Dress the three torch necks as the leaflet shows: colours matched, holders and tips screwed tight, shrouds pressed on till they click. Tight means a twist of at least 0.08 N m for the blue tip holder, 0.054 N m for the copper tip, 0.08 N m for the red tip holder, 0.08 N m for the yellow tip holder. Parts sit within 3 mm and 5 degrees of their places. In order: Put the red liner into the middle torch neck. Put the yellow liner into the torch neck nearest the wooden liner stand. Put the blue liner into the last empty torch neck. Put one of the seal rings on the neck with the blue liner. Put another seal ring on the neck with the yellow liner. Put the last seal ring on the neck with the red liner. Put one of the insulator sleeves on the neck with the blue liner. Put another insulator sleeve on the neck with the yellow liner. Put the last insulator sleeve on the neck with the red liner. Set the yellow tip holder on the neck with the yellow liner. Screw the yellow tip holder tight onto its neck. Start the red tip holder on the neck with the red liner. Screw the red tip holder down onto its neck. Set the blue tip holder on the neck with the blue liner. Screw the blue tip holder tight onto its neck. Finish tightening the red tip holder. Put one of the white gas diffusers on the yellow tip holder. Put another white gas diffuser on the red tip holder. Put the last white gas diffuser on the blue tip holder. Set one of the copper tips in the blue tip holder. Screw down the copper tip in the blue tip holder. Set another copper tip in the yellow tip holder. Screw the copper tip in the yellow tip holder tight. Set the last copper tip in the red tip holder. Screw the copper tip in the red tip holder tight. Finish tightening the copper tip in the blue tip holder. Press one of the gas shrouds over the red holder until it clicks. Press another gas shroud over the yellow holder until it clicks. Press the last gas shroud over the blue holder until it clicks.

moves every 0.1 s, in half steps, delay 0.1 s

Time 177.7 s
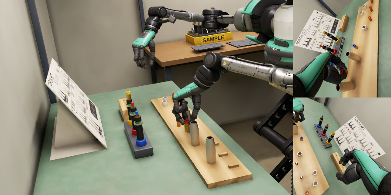C519 R489586603500600500427500432029t515525624i523569626m506569625r490540566l479539559e569558672 L517612511489598482584500446007t515466624i523448625m506442625r490458557l478459551e597570442

L458454514500460500500e443480538
L456462515497460501500r500499500e443484543
L456472515498460499500e446490546
L456472515500460500500t499491498m499507497e449486549
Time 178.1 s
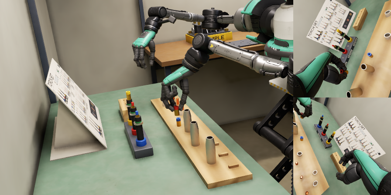C519 R489586603500600500427500432029t515525624i523569626m506569625r490540566l479539559e569558672 L509602514495598480596499472007t515466624i523448625m506442626r490458556l478458551e586566449

L456474515499462502500t499493498m499506497
L456476515497462501500t499492498
L456476513497460501500t499493498i500501500m500506497
L456476515500460500500t499492497
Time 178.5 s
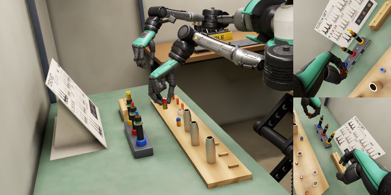C519 R489586603500600500427500432029t515525624i523569626m506569625r490540566l479539559e569558672 L500596517501598480600499500006t515466624i523448625m506442625r490457556l478458551e575563460

L456476515500462500500t499491497i500502499m500507497
L456474513499462502500t499490497i499503499
L456476513499460502500
L456476513499460502500t499490497m500508496
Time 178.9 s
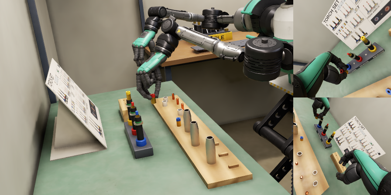C519 R489586604500600500427500432029t515525624i523569626m506569625r490540566l479539559e569558672 L491591520507598481596499529006t515466624i523449625m506442625r490457556l478458551e567560474

L456480515497462501500i500502499
L456482515497462501500
L456488513499462502500e485466597
L459498512500464500500e494462607
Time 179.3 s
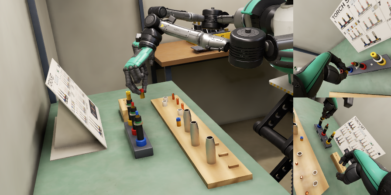C519 R489586603500600500427500432029t515525624i523569626m506569625r490540566l479539559e569558672 L482587523512598483584499555006t515466624i523449625m506442625r490457556l478458551e562555491

L467510509499476502500e498474589
L476518508499488502500e505490566
L486514503e504498534
L493506502499500502500
